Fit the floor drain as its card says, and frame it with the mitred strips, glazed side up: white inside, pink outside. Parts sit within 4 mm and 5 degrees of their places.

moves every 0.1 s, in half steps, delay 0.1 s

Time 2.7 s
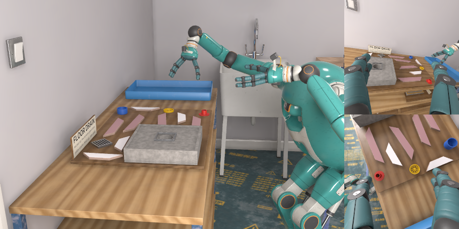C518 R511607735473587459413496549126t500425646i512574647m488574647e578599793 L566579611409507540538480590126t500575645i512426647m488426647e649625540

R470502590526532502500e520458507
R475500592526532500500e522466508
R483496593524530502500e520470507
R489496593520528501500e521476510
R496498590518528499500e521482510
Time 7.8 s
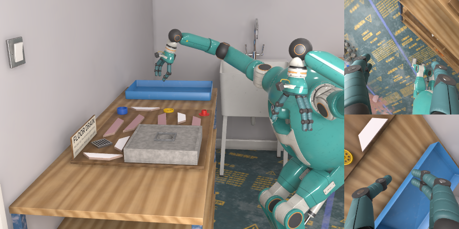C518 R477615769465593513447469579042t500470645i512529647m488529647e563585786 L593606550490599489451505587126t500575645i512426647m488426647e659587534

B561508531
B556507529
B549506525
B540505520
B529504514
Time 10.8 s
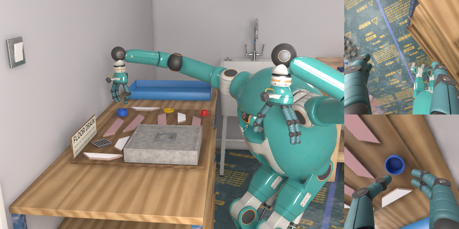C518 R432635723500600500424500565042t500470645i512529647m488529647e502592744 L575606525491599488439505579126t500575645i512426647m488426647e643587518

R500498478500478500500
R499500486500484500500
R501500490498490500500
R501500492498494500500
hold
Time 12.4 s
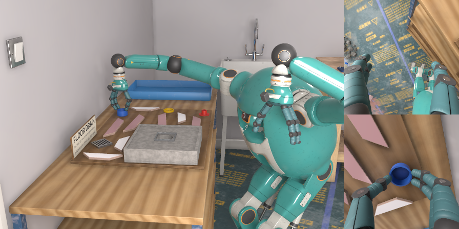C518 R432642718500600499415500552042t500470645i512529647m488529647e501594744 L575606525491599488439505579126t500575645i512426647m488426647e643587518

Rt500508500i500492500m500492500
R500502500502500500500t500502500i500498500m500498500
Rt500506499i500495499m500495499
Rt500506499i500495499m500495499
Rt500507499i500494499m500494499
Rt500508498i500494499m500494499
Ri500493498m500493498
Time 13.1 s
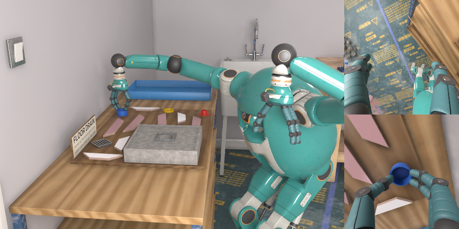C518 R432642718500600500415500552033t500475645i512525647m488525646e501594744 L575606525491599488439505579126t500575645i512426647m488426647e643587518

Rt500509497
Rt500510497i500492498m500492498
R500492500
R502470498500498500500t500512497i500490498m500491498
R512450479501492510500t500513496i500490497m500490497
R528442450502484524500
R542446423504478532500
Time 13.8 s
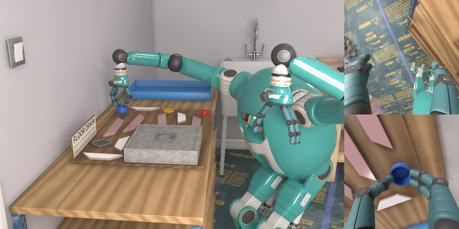C518 R434635714495600501413495548033t500475645i512525647m488525646e502593744 L575606525492599488439505579126t500575645i512426647m488426647e643587518

R551458407504472532500
R555470400502470528500e517482513
R556476396500468522500e504488500
R556480396501468514500e487494483
R554486396501466508500
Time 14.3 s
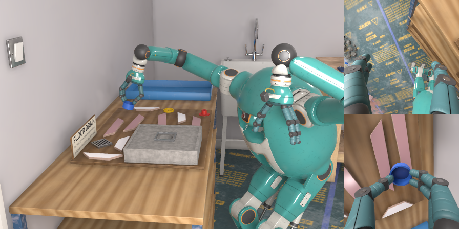C518 R447625688469595498408470524033t500475645i512525647m488524646e507588749 L575607525492599488439505579126t500575645i512426647m488426647e643587518

R554488394500466502500
R554490394500468498500
R554490396500468498500
R556492396500466500500
R556494396500466500500e463498427
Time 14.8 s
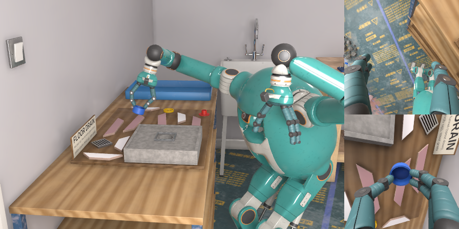C518 R462622660469594489405468494033t500475645i512525647m488524646e498588737 L575606525491599488439505579126t500575645i512426647m488426647e643587518

R554496394500468498500e465496421
R552498393502468494500e466500411
R554500394507468490500e469502400
R554500394509466487500e476498386
R554504394513466483500e485498375
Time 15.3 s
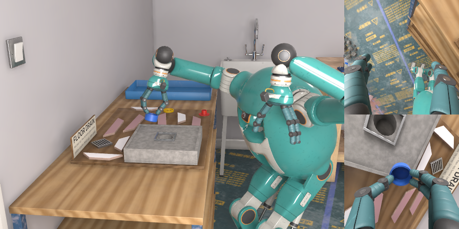C518 R477622631478596484410474464033t500475645i512525647m488524646e489588714 L575606525492599487439505579126t500575645i512426647m488426647e643586518

R547504401517470481500e497492379
R540506417519476481500e508482392
R530504438515482483500e514474415
R521506459511486487500e516470447
R512508475509492493500e513480465
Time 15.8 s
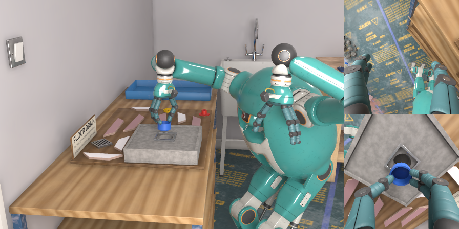C518 R489623609497600496419495442033t500475645i512525647m488524646e489585684 L575606525491599488439505579126t500575645i512426647m488426647e643586518

R507506484504496496500
R505506492502498498500
hold
hold
R498500500500500500500
hold
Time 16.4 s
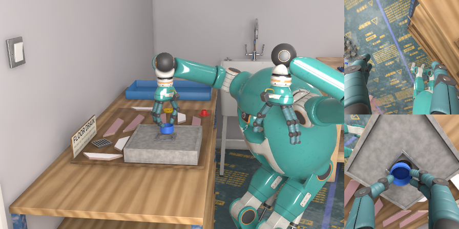C518 R490624606500600500421500439033t500475645i512525647m488524646e490582678 L575606525491599488439505579126t500575645i512426647m488426647e643587518

hold
R496510496
R493520491
R492522493
R496518498
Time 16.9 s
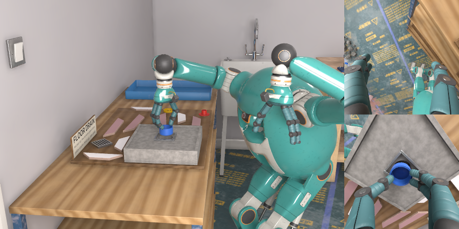C518 R489627605500600500421500439033t500475645i512525647m488524646e490584677 L575606525491599488439505579126t500575645i512426647m488426647e643587518

R500514500
R500510500
hold
hold
hold
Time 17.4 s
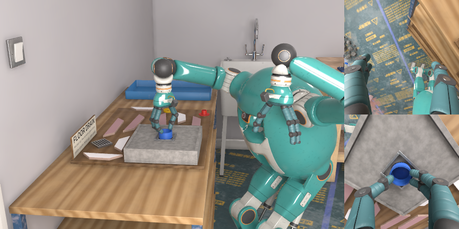C518 R489630605500600500421500439033t500475645i512525647m488524646e490585678 L575606525491599488439505579126t500575645i512426647m488426647e643587518

R500504502t500512496i500491497m500491497
R500508502t500506498i500495499m500496499
R500516502t500499500i500501500m500501500
R500524500t500497500i500502500m500503500
R500524500i500503500
R500518500
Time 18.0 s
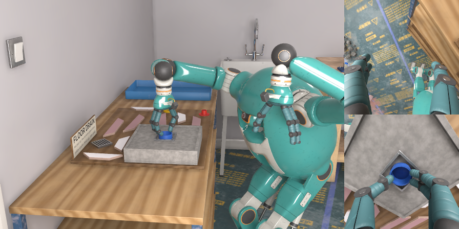C518 R489633605500600500421500439034t500474645i512525647m488525646e489587678 L575606525491599488439505579126t500575645i512426647m488426647e643587518

R500510500i500501500
hold
R500500500
R500498500
hold
R500498500
R500498500
hold
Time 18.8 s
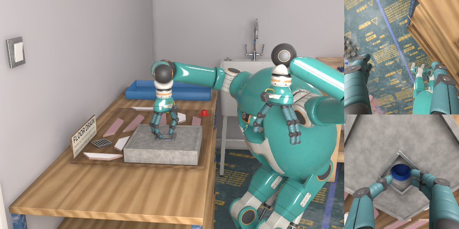C518 R489635605500600500421500439038t500472645i512527646m488527646e489588678 L575606525491599488439505579126t500575645i512426647m488426647e643587518

R500498500
R500486500t500504499i500497499m500498499
R500474504498502502500t500502500i500498500m500498500
R499474520487510511500t500504499i500497499m500497499
R495480542476522520500t500500501i500499501m500499501
R491478574470538524500t500504499i500497500m500498500
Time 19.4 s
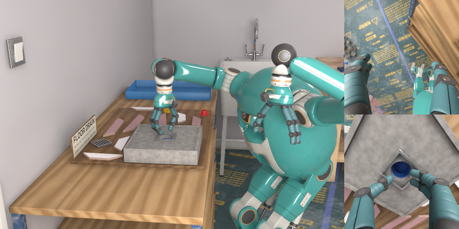C518 R489631607497600496419495442034t500474645i512525646m488525646e489586682 L575607525491599488439505579126t500575645i512426647m488426647e643587518

R487470597473550520500t500499501i500500501m500500501
R484464609481558509500e517474624
R484464611490560497500
R484462613495562492500t500499500i500501500
R484462611497560492500
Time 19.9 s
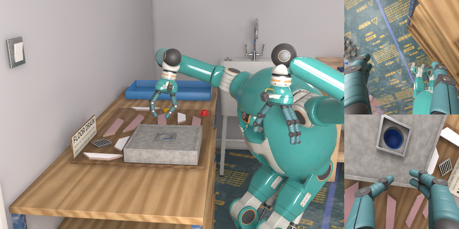C518 R485623632478596483404476487033t500474646i512524647m488525647e491581714 L575606525491599488439505579126t500575645i512426647m488426647e643587518

R485466599494552496500
R488474579494542498500
R495486546496524500500
R497494514500508500500
hold
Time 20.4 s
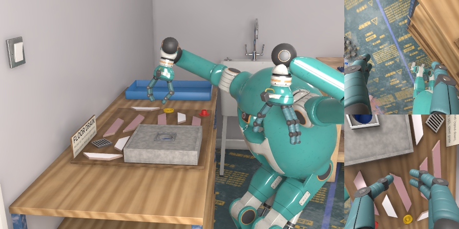C518 R482615655476596487406480529034t500474645i512525647m488525647e499580733 L575606525491599488439505579126t500575645i512426647m488426647e643587518

hold
R500502500500500500500
B499503496
R500500500 B499508489
B500514480
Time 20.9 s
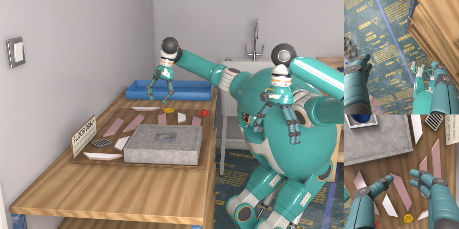C518 R481615655476596488407480530034t500474645i512525647m488525647e499580733 L575606525491599488440505580126t500575645i512426647m488426647e642587517

B500520473
B500525466
B500529460
B500532456
B499534453
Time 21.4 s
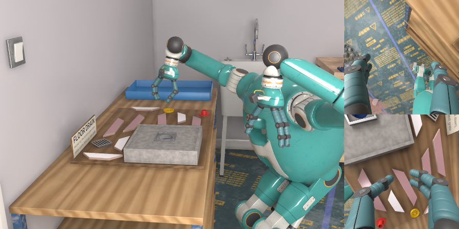C518 R487615659475596490410480540034t500474645i512525647m488525647e513580735 L566606520490599488449505586126t500575645i512426647m488426647e632587505

B500536451
B500536450
B500535451
B500533454
B500530458
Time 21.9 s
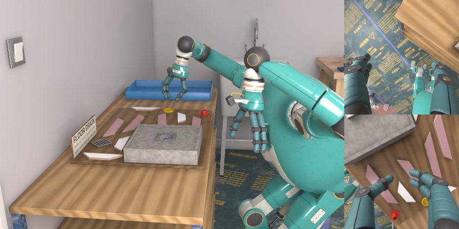C518 R498615664473596495419480555034t500474645i512525647m488525647e537580734 L549607513488599491465505594126t500575645i512426647m488426647e612587486

B500527463
B500522469
B499517476
B499512483
B500506491
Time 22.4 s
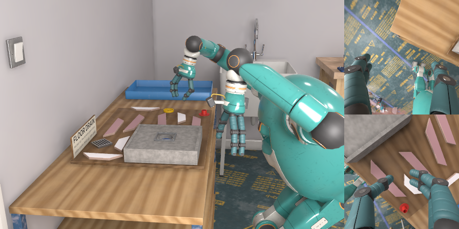C518 R506615667473596499427480565034t500474645i512525647m488525647e554580731 L537607510487599492478505597126t500575645i512426647m488426647e596587476

hold
hold
hold
hold
hold
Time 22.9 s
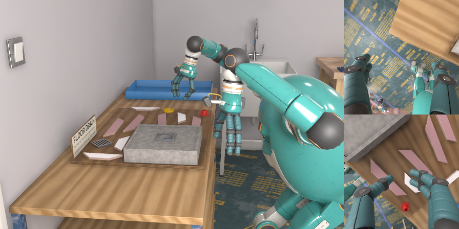C518 R507615668473596499428480567034t500474645i512525647m488525647e556580731 L536606510487599492479505598126t500575645i512426647m488426647e594587475

hold
hold
R507508519498510498500
R515520541496522496500
R525530568494534496500
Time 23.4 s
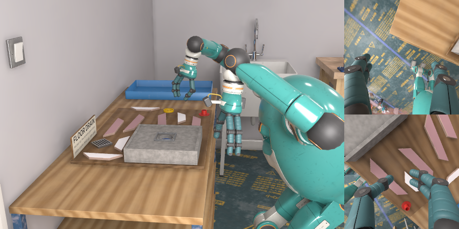C518 R508616670474597500431482570034t500474645i512525647m488525647e557580732 L536607510487599493479505598126t500575645i512426647m488426647e594587475

R536538587494544496500
R545542597496550494500
R551544598496552494500
R559544596495550492500
R564542591493548487500
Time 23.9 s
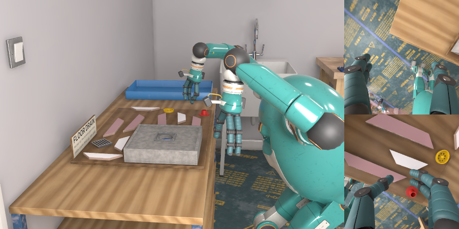C518 R519627694480598505466488593034t500474645i512525647m488525647e578583743 L536606510487599493479505598126t500575645i512426647m488426647e594587475

R559536578493542483500
R548528560491534481500
R535520541491524483500
R524514526493516485500
R515508515497510490500e506506502
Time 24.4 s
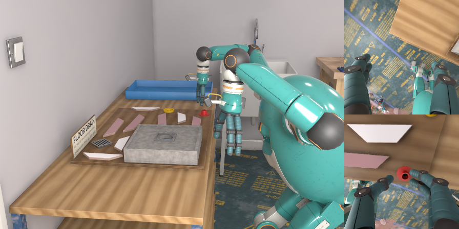C518 R533635711496600501497499600034t500474645i512525647m488525647e599583747 L536606510487599493479505598126t500575645i512426647m488426647e594587475

R509506509498506494500
R504502504
hold
hold
hold
R504516498
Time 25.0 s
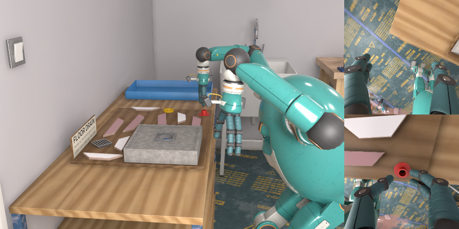C518 R534636713500600500501500600034t500474645i512525647m488525647e600584747 L536606510487599492479505598126t500575645i512426647m488426647e594587475

R508532499
R508538501
R506536500
R502530500
R500522498
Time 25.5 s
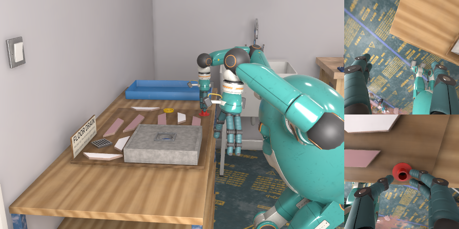C518 R536644713500600500501500600034t500474645i512525647m488525647e602584747 L536606510487599492479505598126t500575645i512426647m488426647e594587475

R500514498
R500510500
hold
hold
hold
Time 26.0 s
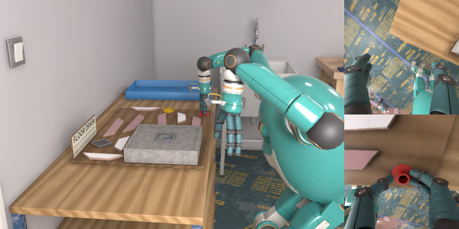C518 R536647712500600500501500600034t500474645i512525647m488525647e602584747 L536606510487599492479505598126t500575645i512426647m488426647e594587475

Rt500508500i500491500m500491500
Rt500502499i500498499m500498499
Rt500508498i500494498m500494498
Rt500505500i500495500m500495500
Rt500503501i500496501m500497501
Rt500497501m500497501
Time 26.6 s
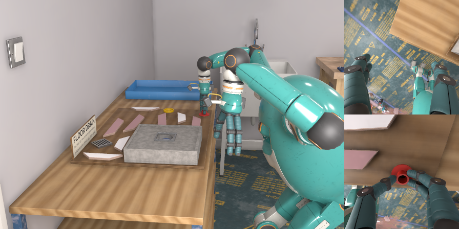C518 R536647712500600500501500600020t500481645i512519646m488518646e602584747 L536606510487599492479505598126t500575645i512426647m488426647e594587475

Rt500504499i500498499m500498499
Rt500511496i500494497m500494497
Rt500517493i500491496m500491496
Rt500514494
Rt500515494i500488496m500488496
Rt500514495
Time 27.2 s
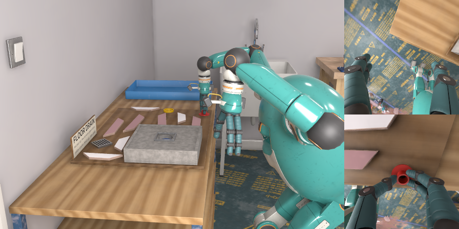C518 R536647712500600500501500600017t500484644i512517646m488517646e602584747 L536606510487599492479505598126t500575645i512426647m488426647e594587475

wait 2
Rt500507497i500494498m500494498
Rt500500499i500501500m500501500
Rt500499500i500502500m500502500
Rt500498500i500503500m500503500
Rt500497500i500504500m500504500
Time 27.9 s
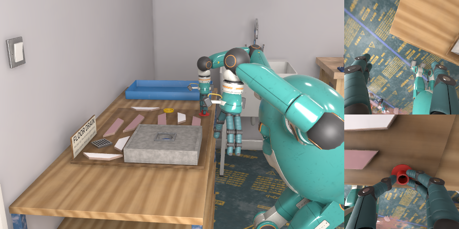C518 R536647712500600500501500600020t500482645i512518646m488518646e602584747 L536606510487599492479505598126t500575645i512426647m488426647e594587475

Rt500494500i500505500m500506500
Rt500494500i500505500
hold
hold
hold
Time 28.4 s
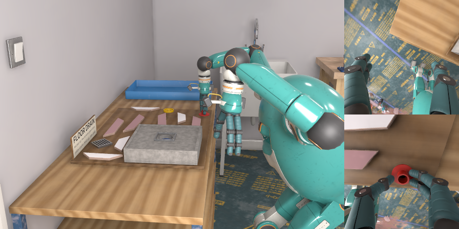C518 R536647712500600500501500600033t500475645i512525646m488525646e602584747 L536606510487599492479505598126t500575645i512426647m488426647e594587475

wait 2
R500492500
R500480500
R500472500
R500470500
R500478500
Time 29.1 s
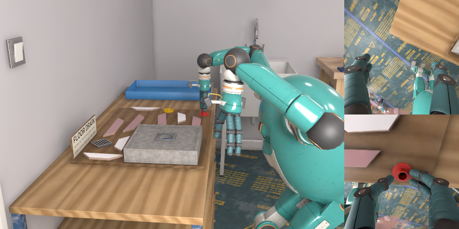C518 R536643712499600500501500600033t500475645i512525646m488525646e602583747 L536606510487599492479505598126t500575645i512426647m488426647e594587475

R500490500500500498500
hold
hold
hold
R500514500
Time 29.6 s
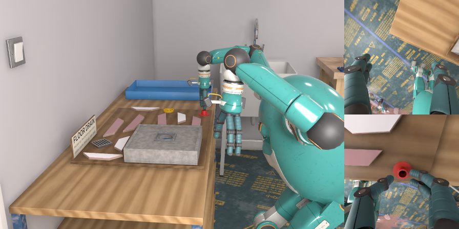C518 R536641712500600500501500600033t500475645i512525646m488525646e601583747 L536606510487599492479505598126t500575645i512426647m488426647e594587475

R500526500
R500528500
R500522500
R500514498
R500510500
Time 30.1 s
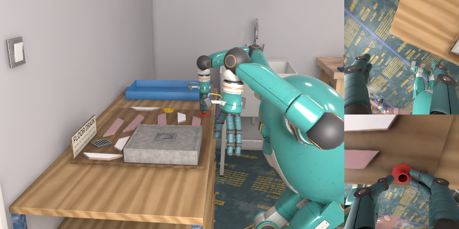C518 R536646712500600500501500600033t500475645i512525646m488525646e601583747 L536606510487599492479505598126t500575645i512426647m488426647e594587475

R500506500
hold
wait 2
Rt500507500i500492500m500493500
Rt500501500i500499500m500499500
Rt500506499i500495499m500496499
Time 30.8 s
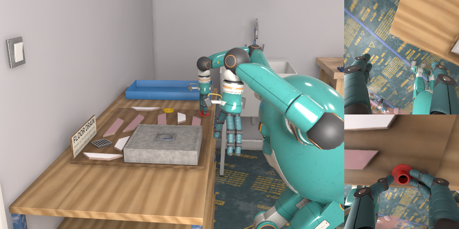C518 R536647712500600500501500600031t500476645i512524646m488524646e601583747 L536606510487599492479505598126t500575645i512426647m488426647e594587475

Rt500504500i500496500m500496500
Rt500503501m500496501
Rt500502501m500497501
Rt500498500i500496500m500496500
Rt500502499i500499499m500498499
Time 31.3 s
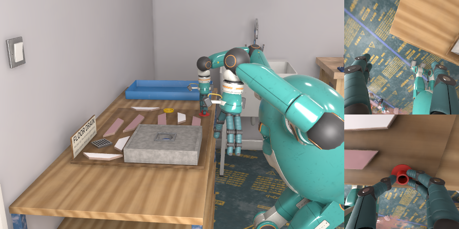C518 R536647712500600500501500600021t500481646i512518646m488519647e601583747 L536606510487599492479505598126t500575645i512426647m488426647e594587475

Rt500509497i500495498m500494498
Rt500516495i500491497m500491497
Rt500516493i500489496m500490496
Rt500515494i500488496m500488496
hold
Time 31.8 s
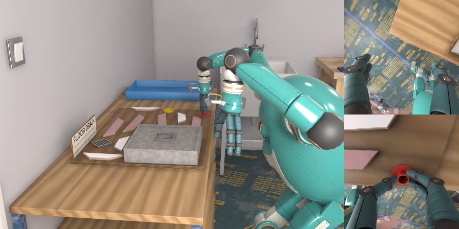C518 R536647712500600500501500600016t500484644i512517646m488517646e601583747 L536606510487599492479505598126t500575645i512426647m488426647e594587475

hold
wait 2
L498500498502502500500
L496502496504502502500
L496504494504504502500
L494504494504506502500
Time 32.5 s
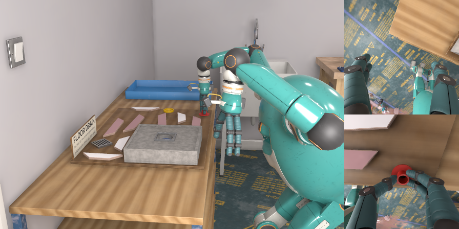C518 R536647712500600500501500600016t500484644i512517646m488517646e601583747 L535607510486599494480503598126t500575645i512426647m488426647e594587474

L492504493506506502500e498516496
L490504493508506505500e496524494
L487506491510508505500e496526494
L484508493510512505500e496526494
L484512495510514505500e494532494
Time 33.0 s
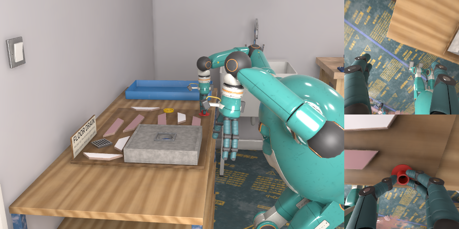C518 R536647712500600500501500600016t500484644i512517646m488517646e601583747 L533608508483599501486497599126t500575645i512426647m488426647e594592473

L480512497512514507500e490534495
L476514498514514507500e490536495
L472516504514516507500e484538497
L469518510513520509500e476540500
L465520518513522509500e470546502
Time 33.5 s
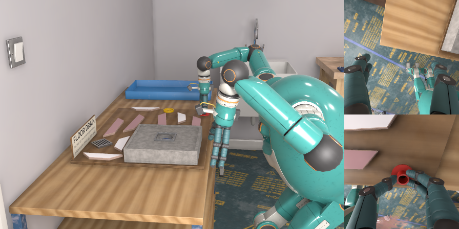C518 R536647712500600500501500600016t500484644i512517646m488517646e601583747 L527611508478597515500485599126t500575645i512426647m488426647e591601472

L460520525514520507500e461544507
L455520535516522507500e455540511
L453522545516524507500e451540515
L450518555513526509500e440538522
L447518568513526509500e434536527
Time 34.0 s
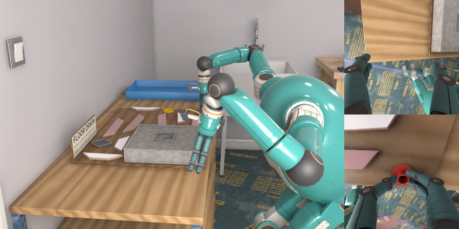C518 R536647712500600500501500600016t500484645i512517646m488517646e601583747 L516616516477592532522473594126t500575645i512426647m488426647e580612474

L448512581512528507500e429526533
L450508589510530507500
L453502599507532511500
L458496607505532510500e428506547
L464490614503534510500e426490553
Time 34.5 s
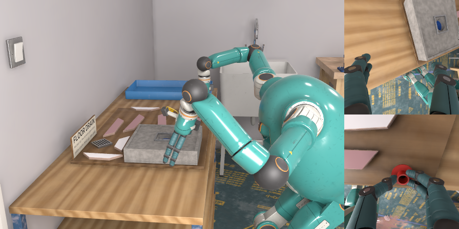C518 R536647712500600500501500600016t500484645i512517646m488517646e601583747 L502619539482587547549467581126t500575645i512426647m488426647e561619484

L470486616499534512500e430484557
L480484619497534514500e431476563
L488480619495534514500e437468564
L494480618493534516500e443458564
L500480612489532517500e449454567
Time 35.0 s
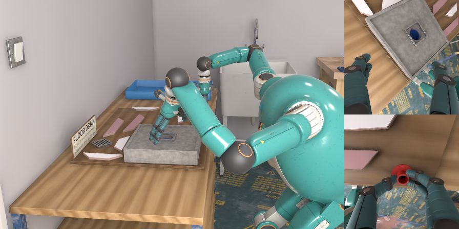C518 R536647712500600500501500600016t500484645i512517646m488517646e601583747 L495615570489586550575475561126t500575645i512426647m488426647e541613500

L506480609487530517500e455452569
L511480603487530515500e463448568
L513482595485528517500e471444564
L516486587485524517500e478444563
L517488577485522517500e484448557
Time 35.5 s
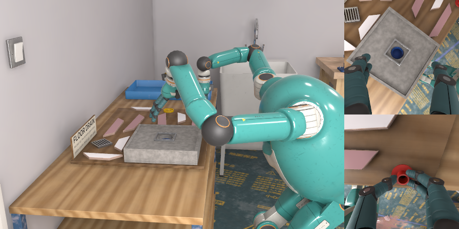C518 R536647712500600500501500600016t500484645i512517646m488517646e601583747 L496610599489590542592494538126t500575645i512426647m488426647e530599518

L517488569485520517500e490446557
L518490561485518517500e494450552
L516492553485516517500e499452548
L515494545485514515500e501458544
L513496539487512513500e503462538
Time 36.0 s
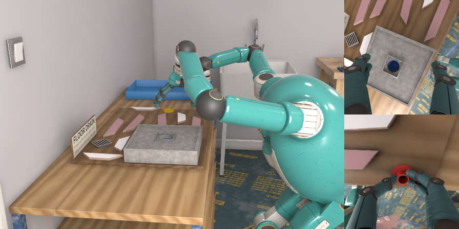C518 R536647712500600500501500600016t500484645i512517646m488517646e601583747 L501608617481593530597514520126t500575645i512426647m488426647e527585533

L510496531489510511500e506464530
L508496525491508509500e506470525
L507496519493506508500e504478522
L505498514493504508500e503486516
L503500508e501494508
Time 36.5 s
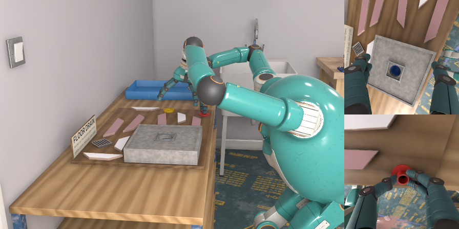C518 R536647712500600500501500600016t500484645i512517646m488517646e601583747 L503607625474594522596525509126t500575645i512426647m488426647e528576542

L502500504498502502500e502494504
hold
hold
hold
hold
